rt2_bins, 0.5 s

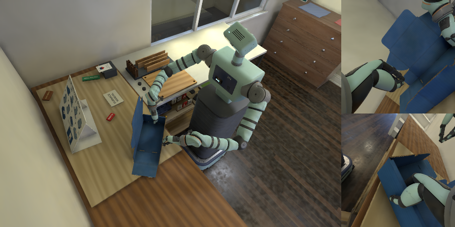R 523 -161 852, -9 -22 -97, 36 90 -24, 3, tips 17 31 104, 15 48 104, 4 45 103. L 614 83 959, 36 -31 -88, -67 58 -47, 0, tips 13 -40 102, 19 -46 106, 3 -39 104. Base. Camera 1027 532 2050, -42 -45 -79, -80 60 9

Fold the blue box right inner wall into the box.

0 159 121 128 128 128 196 255 127 131 126 128 125 126 128 128 128 128 128 128 128 128 128 255 128 128 128 128 128 128 128 128 128 128 128 128
